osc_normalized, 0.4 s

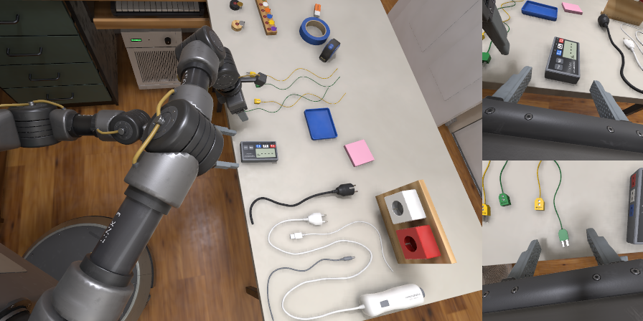R 743 -227 43, 28 -27 -92, -70 -72 0, 72. L 611 -279 35, 53 -75 -39, -82 -57 0, 92. Camera 294 -357 767, 38 5 -92, 50 -85 16

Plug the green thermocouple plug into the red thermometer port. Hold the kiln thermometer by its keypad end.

[0.008, -0.012, -0.024, 0.000, 0.000, 0.013, 0.41, 0.015, -0.029, -0.014, 0.000, 0.000, 0.000, -0.42]
